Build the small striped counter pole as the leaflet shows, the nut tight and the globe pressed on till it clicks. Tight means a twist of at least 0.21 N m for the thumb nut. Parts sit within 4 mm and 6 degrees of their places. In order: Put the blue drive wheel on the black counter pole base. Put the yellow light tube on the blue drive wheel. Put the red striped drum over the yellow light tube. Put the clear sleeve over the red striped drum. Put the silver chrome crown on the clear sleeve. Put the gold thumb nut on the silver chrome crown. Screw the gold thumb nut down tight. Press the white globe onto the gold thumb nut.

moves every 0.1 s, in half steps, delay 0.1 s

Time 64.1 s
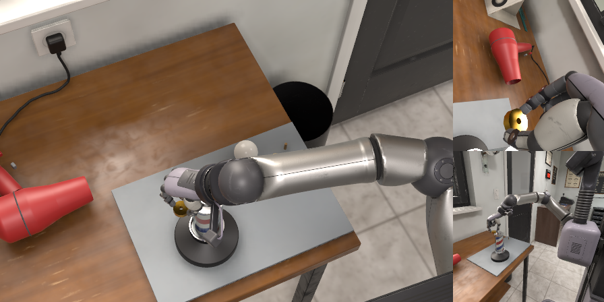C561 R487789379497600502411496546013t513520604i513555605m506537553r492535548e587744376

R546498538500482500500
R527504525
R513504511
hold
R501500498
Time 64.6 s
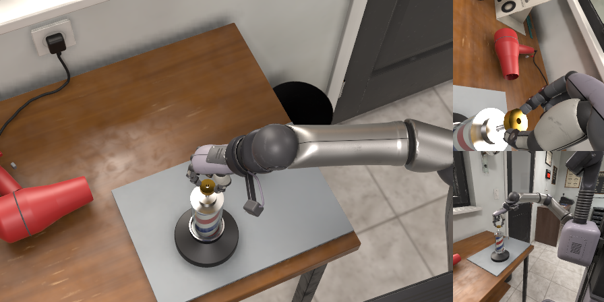C561 R498785388496600501405496532014t513520604i513555605m506538553r492536547e597747381

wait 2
R498504499
R498510499
R498514499
R499516497
R499516497
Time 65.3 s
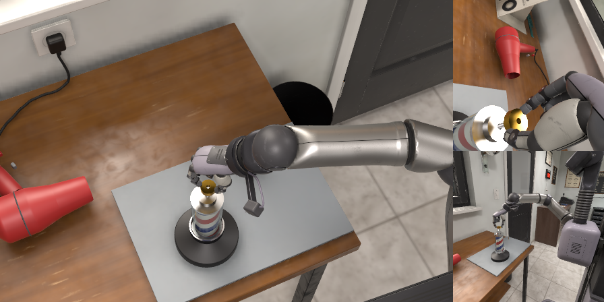C561 R499787388497600501405496532014t513520604i513555605m506538553r492536547e597748381

R499514497e500512506
Re500510506
R499504497
hold
hold
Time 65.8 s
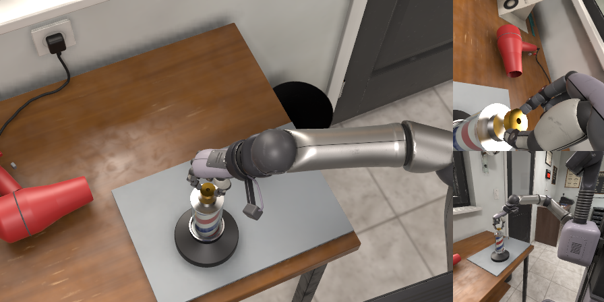C561 R498790388497600501405496532014t513520604i513555605m506538553r492536547e597749382

hold
R501504498
R501512498t501510498i501491498
R501516498t500503499i500497499
R499514497t500499500i500501500
R498508499t500498500i500502500
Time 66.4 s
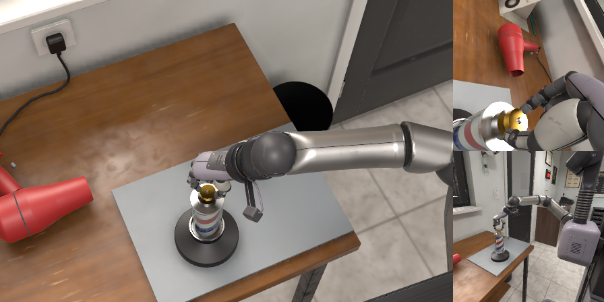C561 R499792388497600501405496532015t513519604i512556605m506538553r492536547e597750382

R499504496t500497500i500503500
R504502478t500496500i500503500
R510502461501500503500t500493500i500509500m500499504r500499504
R523500455t500495500m500498506
R532500463m500499506r500499505
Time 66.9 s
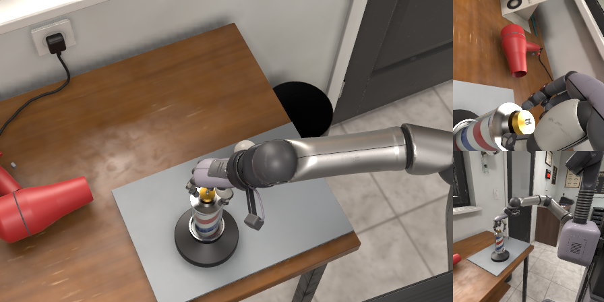C561 R499793384496600502405496532024t512514604i512563606m506537555r492535549e598749382

R526500488m499500505r500499505
R509500510
R499500525m500500502r500500503
R500500534500500500500
R510502538m500500501e511520510
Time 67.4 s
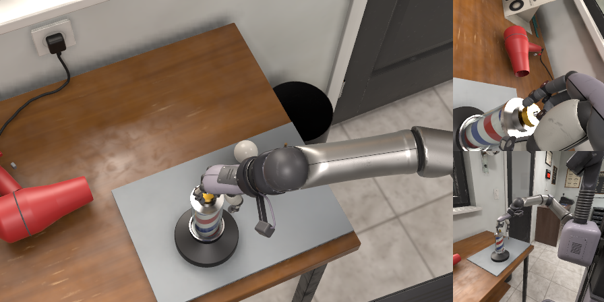C561 R502793383495600502405495531027t512512604i514566606m505537561r492534555e602748381

R520502539t500501500e518518509
R528500527i498494499
R534498512i498490499
R536496496i499488499
R533496484i501489500
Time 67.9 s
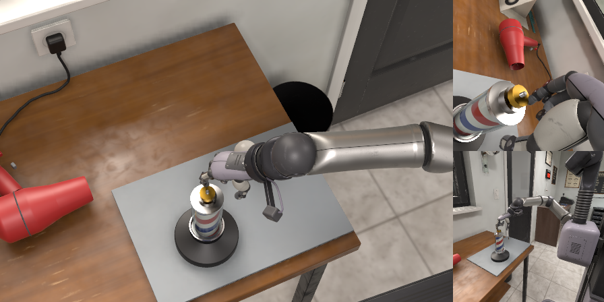C561 R507793389495600502405495532029t512513604i511571605m505537562r492534555e606751383

R525496471i501490500
R512498460i501498500
R492500457i500503500
R474500459
R461500471i500503501e462494499
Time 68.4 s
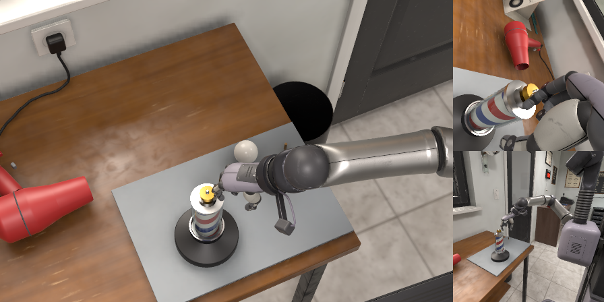C561 R510793383495600502405495532025t512513604i512564605m505537562r492534555e610749382

R457500489
R465500509
R477502524
R489502530
R500502536
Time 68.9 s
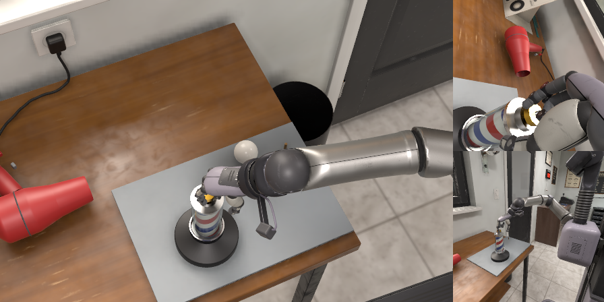C561 R503793382495600501405495531025t512513604i514564606m505537562r492534555e602749382

R509502539i498503499
R520502539
R528500527
R535498510i498491500
R536496496i500490500
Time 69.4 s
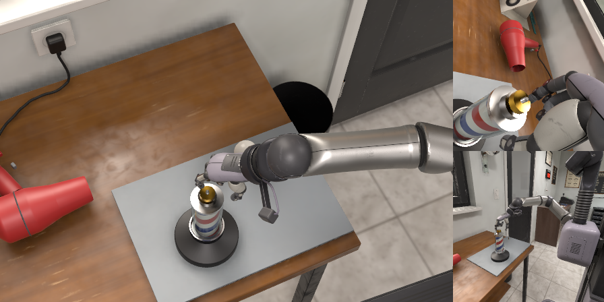C561 R505794389495600502405495531030t512513604i512574605m505537562r492534555e604751383

R535496485i501489500
R527496472i502490500
R515498459e514496497
R493498455i500501500
R474498459i500503500
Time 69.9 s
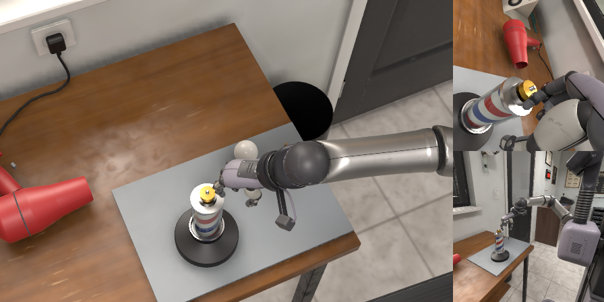C561 R511793384495600502405495532024t512513604i512562605m505537562r492534555e610750382

R461500471i500504500
R457500489
R465502509
R477502524
R489502530
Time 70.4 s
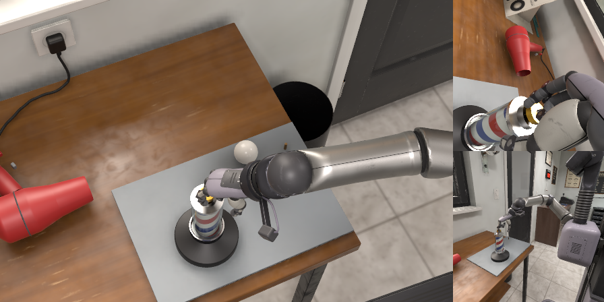C561 R504793381495600502405495532026t512513604i513566605m505537562r492534555e603748381

R500500534
R510500538
R520500539i498499500
R528500527e525514507
R534498512i498490500
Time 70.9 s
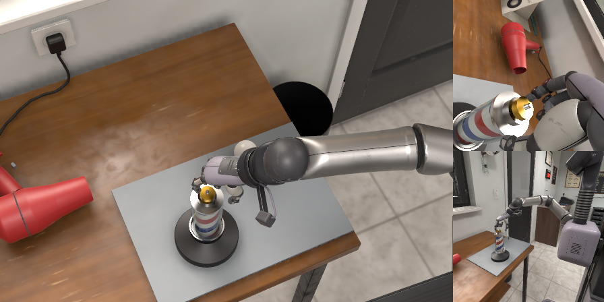C561 R504794388495600502405495531030t512513604i513574605m505537562r492534555e603750382

R536496496i499489500
R535496485i500488500
R527496472i502490500
R514498460i501496500
R493500455i501502500
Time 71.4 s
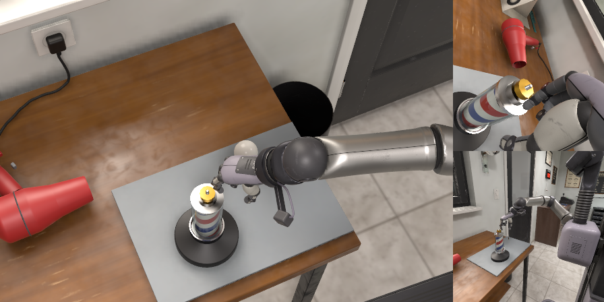C561 R510793386495600502405495532024t512513604i512562605m505537562r492534555e609751382

R475500457i500504500
R461500471
R457500489
R465502509
R477502522
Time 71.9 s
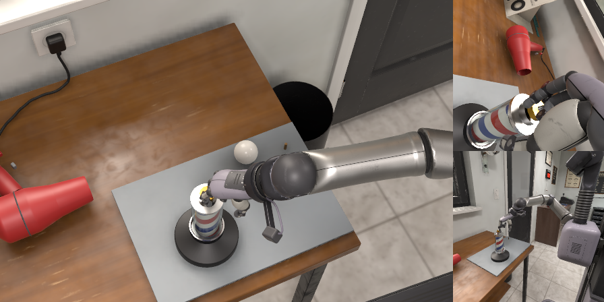C561 R505793381495600502405495532026t512513604i512566605m505537562r492534555e605748381

R489500530e492516510
R500500536
R509500539
R520500539i498501500
R528500527i498497500
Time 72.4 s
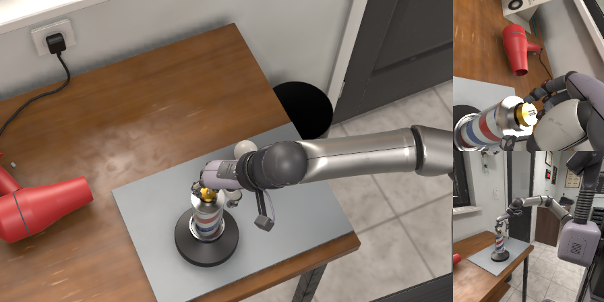C561 R503793386495600502405495531029t512513604i514572605m505537562r492534555e602750382

R534498512i498491500
R539498499i499490500
R537498492i500489500
R527496490i502490500
Ri501497500
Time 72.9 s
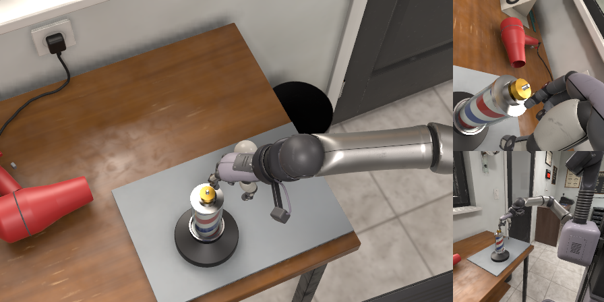C561 R510794389495600502405495532026t512513604i511565605m505537562r492534555e608751383

Ri501501500
R501500498i500503500
hold
hold
R499498478
R497498461
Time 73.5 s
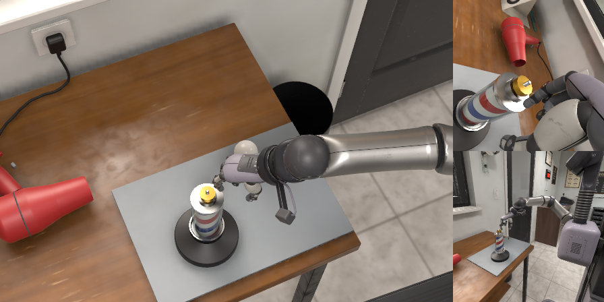C561 R511793388495600502405495532026t512513604i512566605m505537562r492534555e610751382

R485498452
R473500456e472490496
R461500471
R459502490
R465502509
